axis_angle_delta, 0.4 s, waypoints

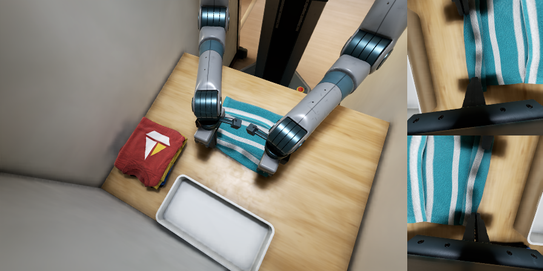R 586 -155 39, 13 2 -99, 98 -15 13, 3. L 614 38 40, 12 -7 -99, -98 15 -13, 0. Camera 789 -23 812, -27 -21 -94, -31 94 -12

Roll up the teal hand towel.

right position: -0.1 0.0 0.0; rotation: -0.28 -0.95 0.11 0.1; gripper: 0.1
left position: 0.7 0.0 0.0; rotation: 0.12 0.99 0.00 4.7; gripper: 1.9
